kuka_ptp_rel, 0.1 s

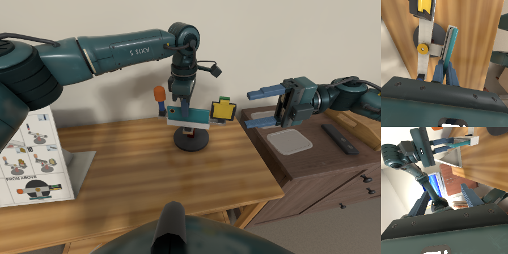R joints 78 81 -81 114 -14 56 5, 387 -185 269, 3 98 -18, 0 -18 -98, 78. L joints 101 4 -93 69 -78 92 -41, 500 -31 193, -1 -1 -100, -96 27 0, 9. Torso joints 355. Base. Head -6 43. Camera 112 -8 488, 73 -7 -68, -10 -100 0

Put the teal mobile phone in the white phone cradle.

L: PTP_REL {A1 -0.26, A2 0.02, A3 -0.13, A4 0.09, A5 -0.19, A6 -0.24, A7 0.03}
L: GRIP(0.0)
